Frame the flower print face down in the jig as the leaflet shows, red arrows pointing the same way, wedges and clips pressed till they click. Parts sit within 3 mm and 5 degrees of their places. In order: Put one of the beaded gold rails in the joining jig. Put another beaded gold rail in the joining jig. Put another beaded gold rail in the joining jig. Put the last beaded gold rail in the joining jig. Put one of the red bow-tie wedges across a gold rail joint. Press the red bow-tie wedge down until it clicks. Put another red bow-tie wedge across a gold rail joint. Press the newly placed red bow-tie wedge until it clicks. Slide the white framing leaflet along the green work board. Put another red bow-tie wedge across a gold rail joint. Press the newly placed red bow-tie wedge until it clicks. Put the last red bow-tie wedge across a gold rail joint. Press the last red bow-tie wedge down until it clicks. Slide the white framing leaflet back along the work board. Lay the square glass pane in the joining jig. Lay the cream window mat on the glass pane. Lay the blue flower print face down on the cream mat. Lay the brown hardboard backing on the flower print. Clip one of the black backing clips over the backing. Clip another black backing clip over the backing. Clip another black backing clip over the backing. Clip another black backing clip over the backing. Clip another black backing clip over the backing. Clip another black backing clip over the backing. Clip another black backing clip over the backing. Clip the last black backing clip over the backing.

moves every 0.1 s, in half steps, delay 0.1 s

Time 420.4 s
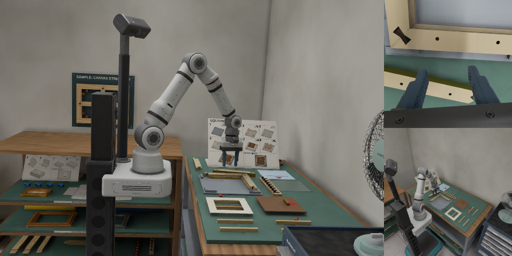C509 R557624710500600500401500487053e503496682

R512500525500596498500
R514498525502596500500
R514500525502596500500
R514498525500596500500
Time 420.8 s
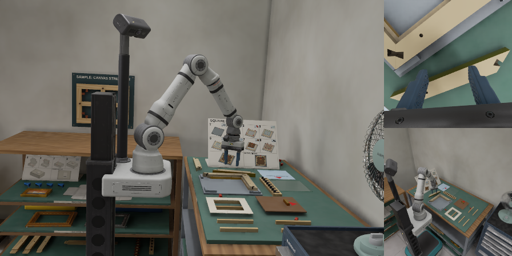C509 R560624715500600500415500552053e505497684

R512500525500596500500
R514500525500594500500
R515500523500592500500
R511498519500580500500
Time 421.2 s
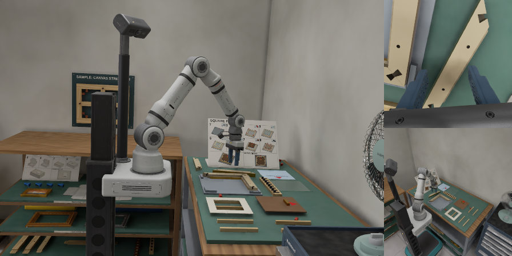C509 R563624720500600500466500594053e507499687

R507498514500560500500
R505500510500538500500
hold
hold
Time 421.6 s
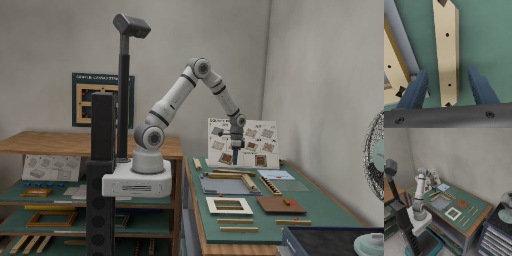C509 R565624724500600500511500599053e508501689

R500498500502500498500
hold
R500498500500500500500
R498510498
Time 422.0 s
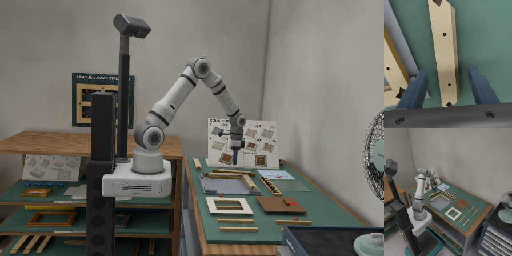C509 R565624724500600501513499599053e508501688

R498526498
R498544500
R500554500
R500554500
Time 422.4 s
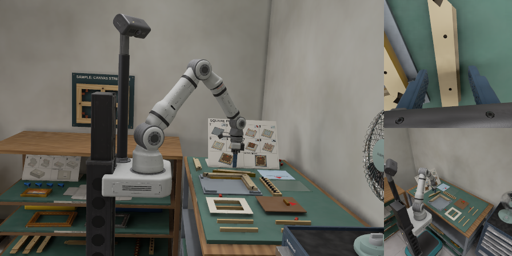C509 R565629724500600500513500599053e510503690

R500546498
R498532500500500500468
R498516500
hold
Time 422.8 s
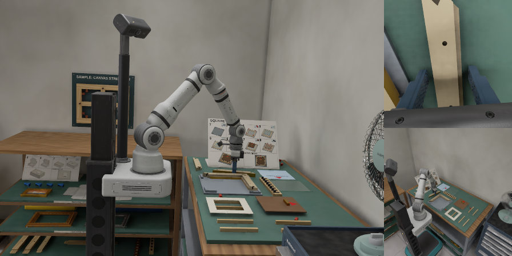C509 R565638724500600500513500599053e515508693

hold
hold
hold
hold
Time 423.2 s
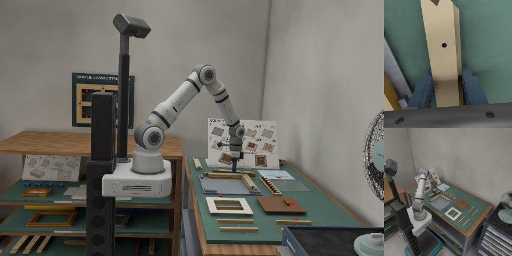C509 R565639724500600500513500599035e515508693

hold
R500478500
R500452498
R497422486
R494410468
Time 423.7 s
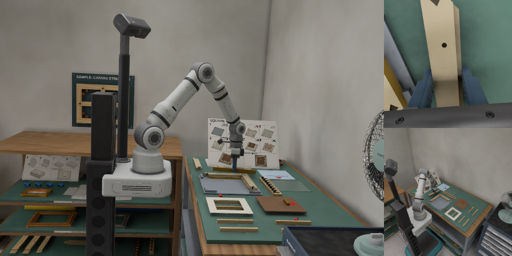C509 R565633723500600500513500599035e513506692

R490422435500496500500
R486446405500492500500
R481470383498490500500
R480484374498490500500
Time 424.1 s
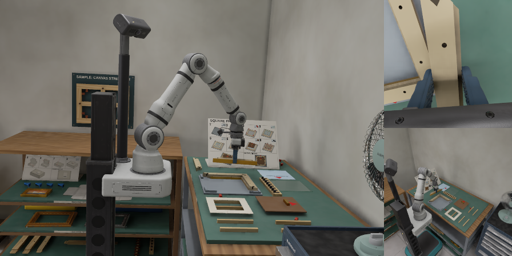C509 R563619708500600501509499600035e503496681

R478494372498490500500
R478496370500490500500
R478494370498490500500
R480494370498490500500
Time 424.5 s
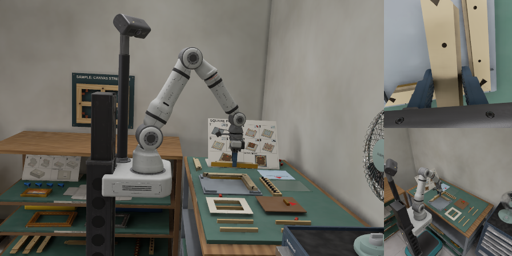C509 R559617682500600501502499600035e498490668

R480494374498490502500
R482496381498492502500
R484496405498492500500
R488496433
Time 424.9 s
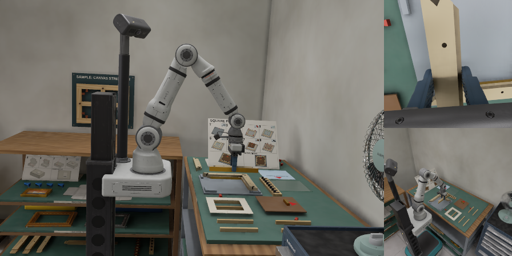C509 R555616657500600500495500600035e493487658

R496498466
hold
hold
hold
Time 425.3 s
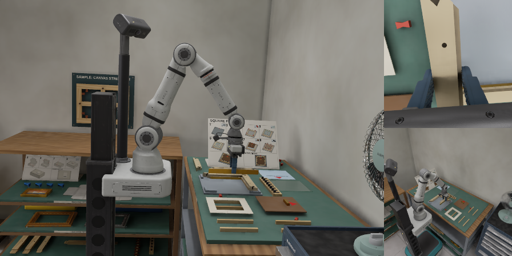C509 R554616651500600500494500600035e492487654

R500518498
R500542494502498500500
R503564492
R504570492
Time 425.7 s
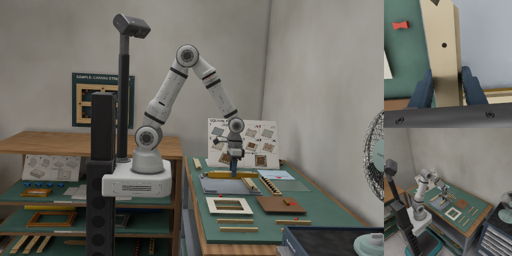C509 R554621650500600500493500600035e495488654

R502560496500500498500
R500544500
R498524504
R497510508
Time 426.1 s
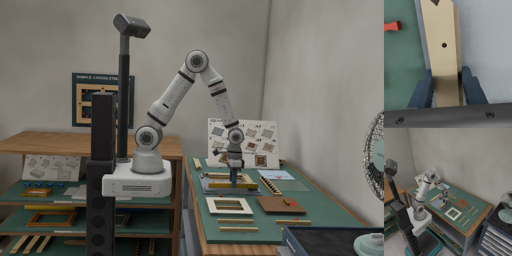C509 R554633649501600501493500600035e506494653

R500506506
R500510502
R500518500
R500522500
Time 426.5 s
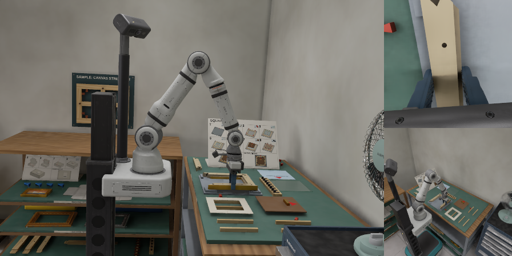C509 R554635650501600500493500600035e508495653

R498516500
hold
hold
R498504500500500500515
hold
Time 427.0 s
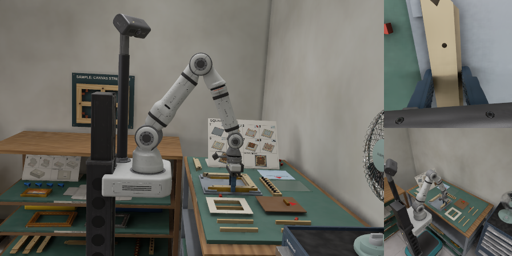C509 R554637650501600501493500600035e510496653

hold
hold
R500496500
R500476500
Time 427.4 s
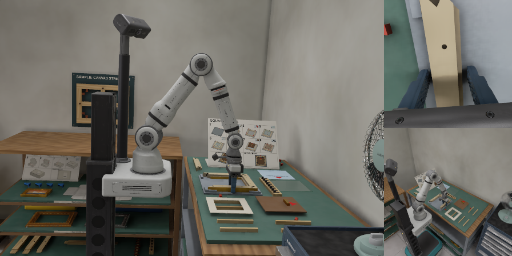C509 R554638650500600501493500600050e511497653

R500454506
R490438527500510504500
R478438555501522508503
R466458590501538514500
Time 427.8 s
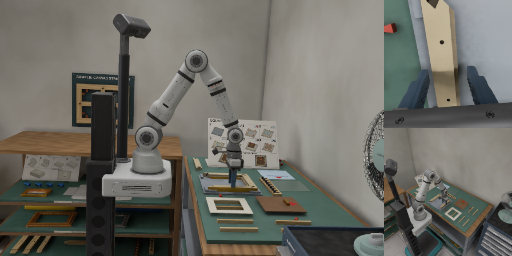C509 R553630652500600501495499600050e504492654

R455482615503550520500
R450498627504556524500
R450500631509556523500
R450500631511556521500
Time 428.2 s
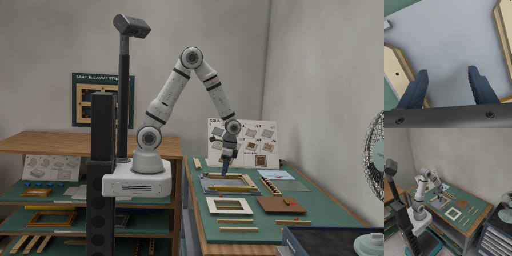C509 R545624674488599504527500596053e499490663

R449498633513556521500
R451498635515556521500
R453498635517556519500
R453498635519556515500
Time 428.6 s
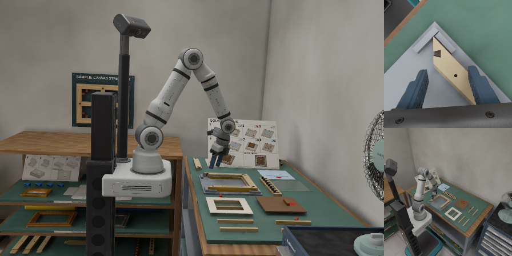C509 R535624701478596518562500578053e498491672

R455498635519556513500
R457498636521556511500
R459498636521556511500
R462496632521556509500
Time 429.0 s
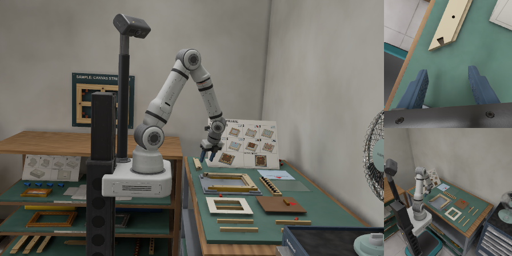C509 R525623729479590538587500548053e495491681

R466496622522554505500
R472498596518542503500
R482500567512530501500
R494500536508516501500
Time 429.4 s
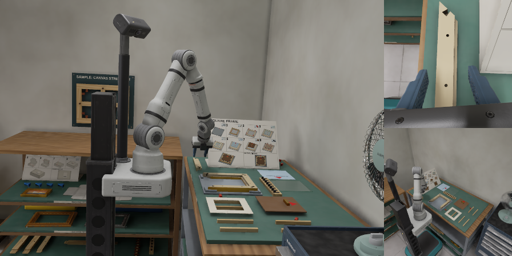C509 R517623754491583556599500515053e490492690

R497500512
hold
hold
R502516502
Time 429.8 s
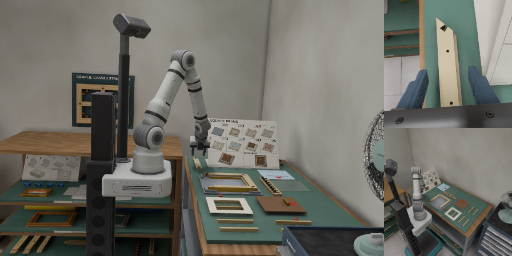C509 R516622758495581559600500508053e489493692

R502536504
R502552504498502500500
R500554504
R498548502
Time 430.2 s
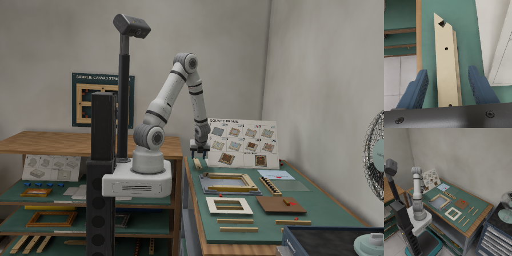C509 R516629759496581559600500507053e493496697

R500540500500500498468
R500524500
hold
hold
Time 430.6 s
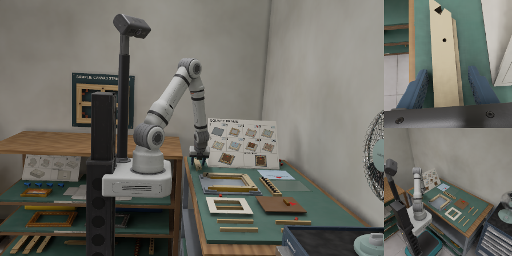C509 R516637759497581558600499507048e498502702

hold
hold
hold
hold
R500476500
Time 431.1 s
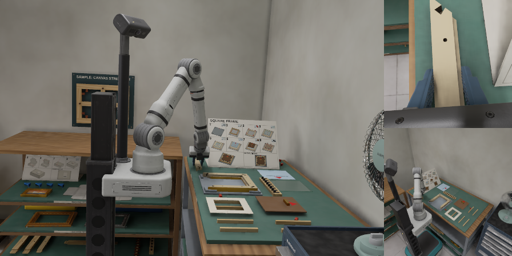C509 R516637759497581558600499507035e498502702

R502450498
R504418494
R507404484
R513418449500496500500
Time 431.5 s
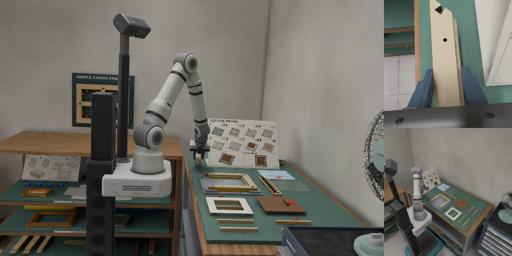C509 R517625759497581558600499507035e492496696

R520446409498492502500
R524474381498490504500
R524490373498490504500
R522498369498492502500
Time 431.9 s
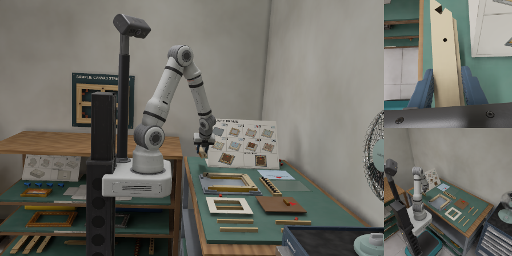C509 R521615740492582557599500512035e486488680

R520500369498494502500
R520500369
R518500369500496502500
R518498369500498500500
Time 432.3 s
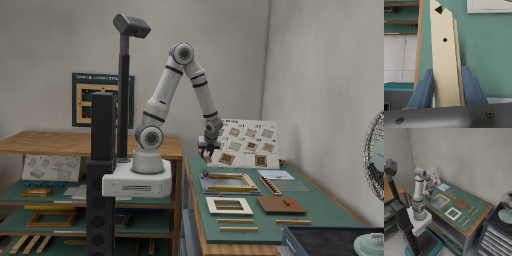C509 R526615713490582557599501516035e488486668

R514496369
R510494372500506498500
R504496378502510498500
R498498404502512498500
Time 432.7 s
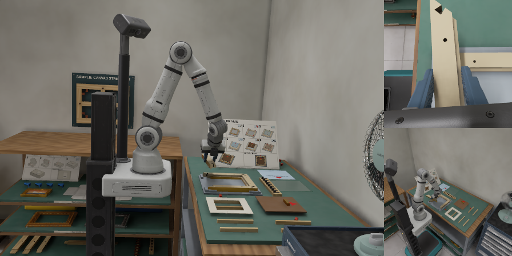C509 R529614686492582557599500514035e487485656

R494502433502512498500
R496502468500508500500
R499502488500504500500
hold
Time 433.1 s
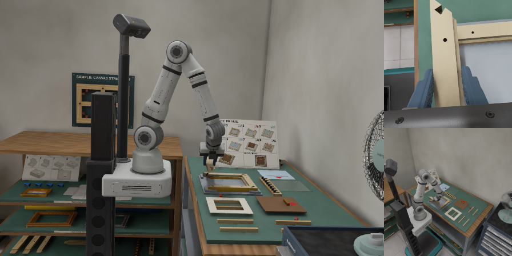C509 R528614673496581559600500507035e486485649

hold
R498518500498500500500
R498542500
R498564500496500498500
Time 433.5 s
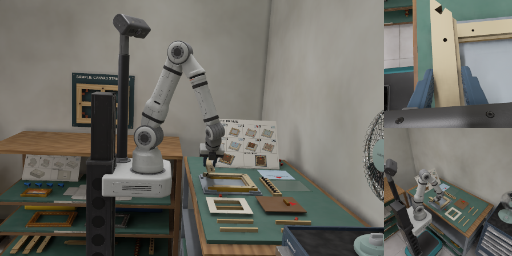C509 R528616673497581558600499506035e487485649

R498572498496500496500
R496562498496500498500
R500544498
R506522500
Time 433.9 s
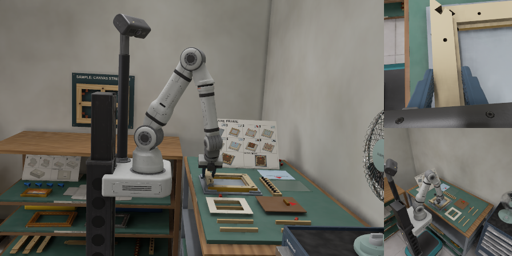C509 R528630673498583556600498506035e501491646

R508510501
R506506500
R502510500
R500518500
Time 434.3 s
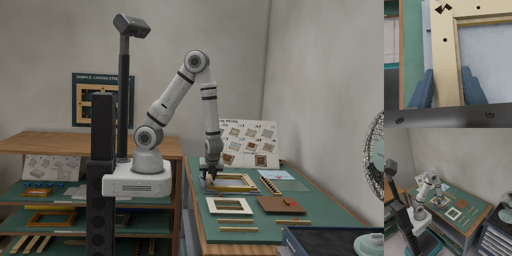C509 R529633673498583556600498506035e505494646

R500524500
R500518500
hold
hold
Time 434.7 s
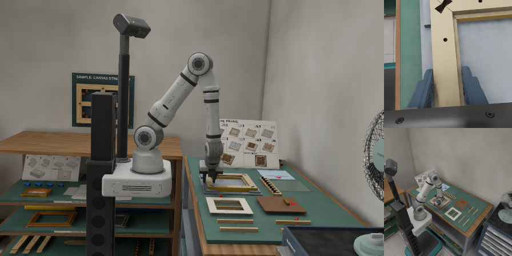C509 R529636673498583556600498507035e509496645

R498504502500500502515
hold
hold
hold
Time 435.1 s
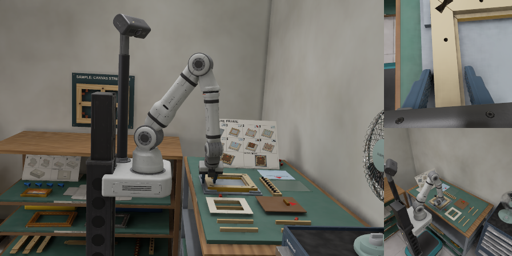C509 R529636673498583556600498507048e510497644

R500496500
R502482500
R504464498500500498488
R507446484498494498500
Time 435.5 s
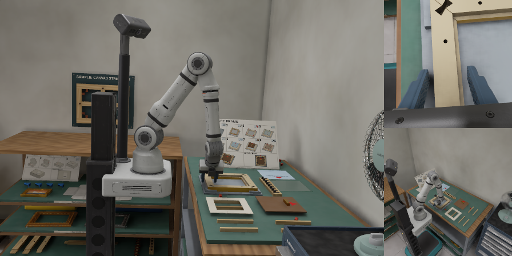C509 R529634673498583556600498507050e508496645

R508440468496482498500
R509458454488458497500
R505484450482436497500
R510502441478422495500
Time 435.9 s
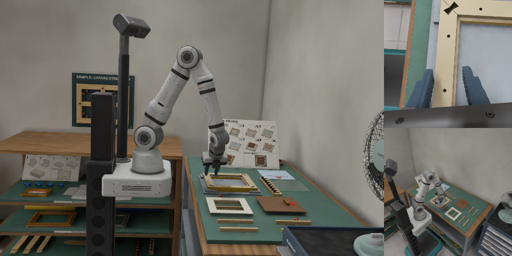C509 R530624666489586550596497527038e498490646

R513508429479420491500
R515510423481418487500
R517508423483418485500
R519508423485418481500
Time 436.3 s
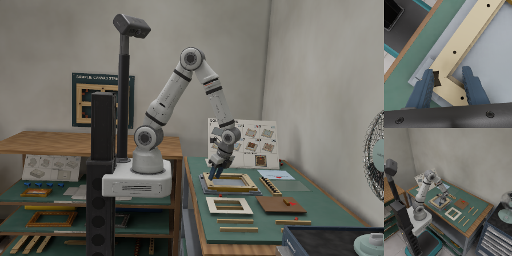C509 R533626652474593526566498575038e501491647

R521508423487420479500
R521508427489422479500
R522508435493428480500
R517506451497442484500
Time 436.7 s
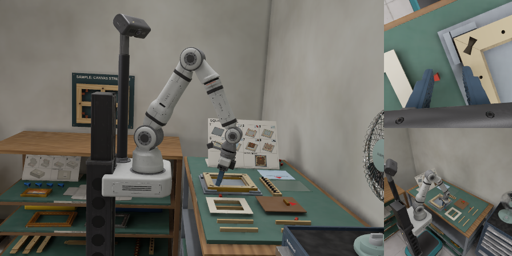C509 R538627636479598504516499599038e501491646

R510504467499460488500
R505502482498480494500
hold
hold
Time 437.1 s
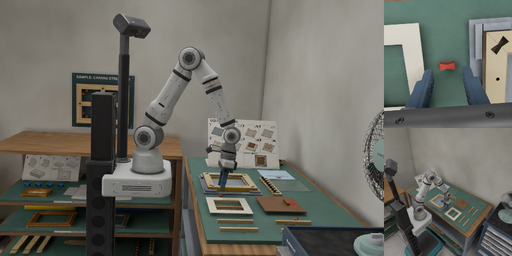C509 R540628630486599499491500600038e500491644

hold
hold
R500512500
R498524500500500498500
R498534500
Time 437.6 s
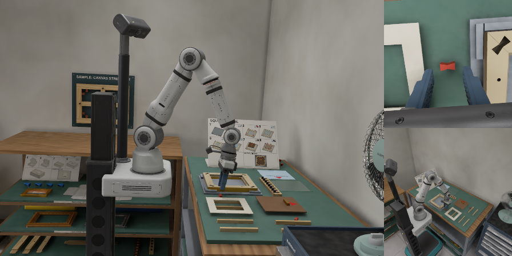C509 R540629630486599499492500600038e500492644

R500534498
R500532500
R500528500500500500477
R500516500
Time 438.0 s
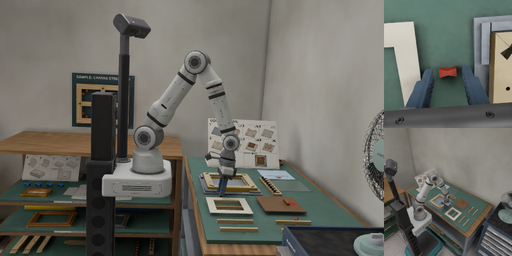C509 R540636630487599499492500600038e506495642

hold
R500500500
hold
hold
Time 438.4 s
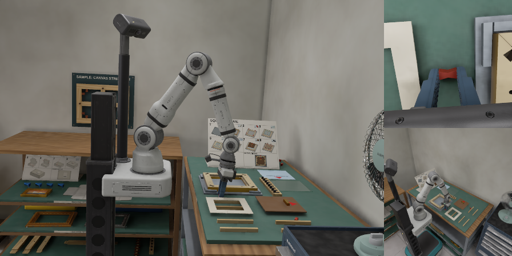C509 R539638630487599499492500600023e508496642

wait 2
R500482500
R498462502500498500500
R493444514500490500500
R486442529500478500500
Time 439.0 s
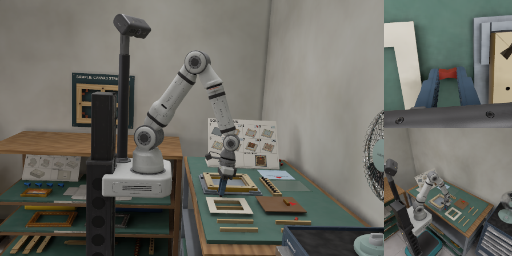C509 R540634630487599499491500600023e505494643

R479456543500454500500
R473478552500432500500
R472492558500422500500
R472498558500426500500
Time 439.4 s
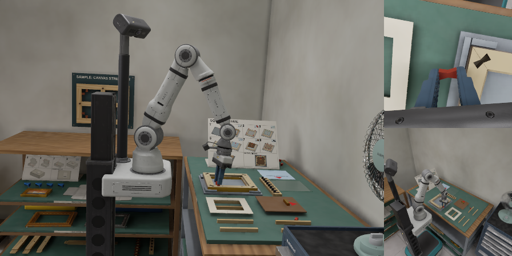C509 R535625638488599495462500592023e494488650

R477498549500442500500
R484500533500460500500
R493500518500480502500
hold
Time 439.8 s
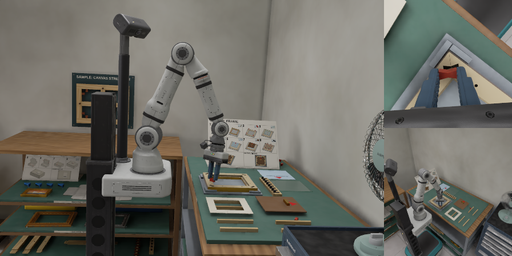C509 R531625648491599489427501568023e490486656

R500500500500500500500
hold
hold
R500512500502500500500
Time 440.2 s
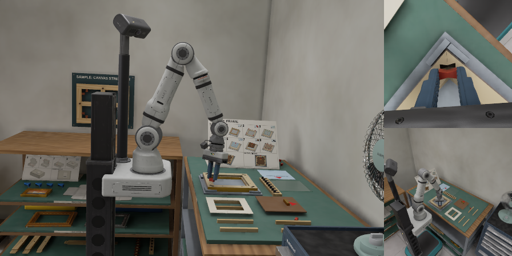C509 R530625649491599489425501566023e490486656

R500526498504500500500
R500528498
R500520500502500498500
R500514502
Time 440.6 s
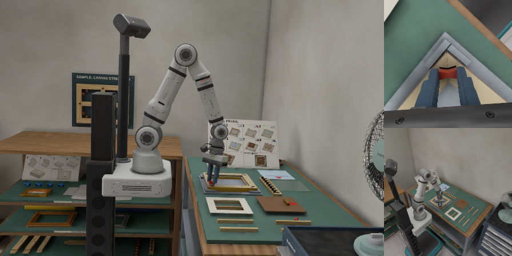C509 R531629649491599491425499566023e494488655

R500514500
hold
hold
R498500500
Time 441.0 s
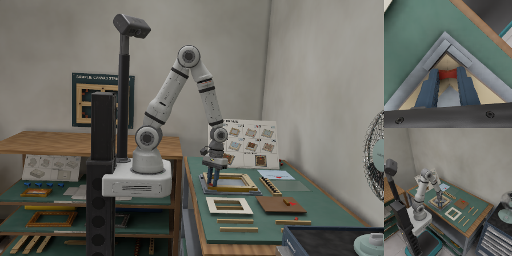C509 R531632649492599491425500566023e497489655

hold
R500500500500500502510
R500500500500500502507
hold
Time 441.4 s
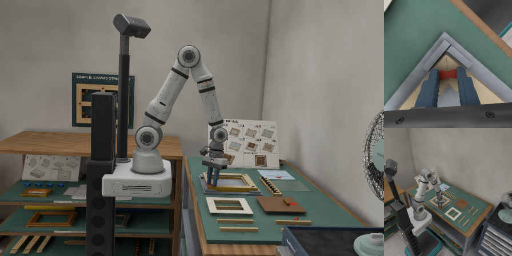C509 R531632649492599491425499566023e497489655

hold
R498498498500500498482
R495490492
R489484487
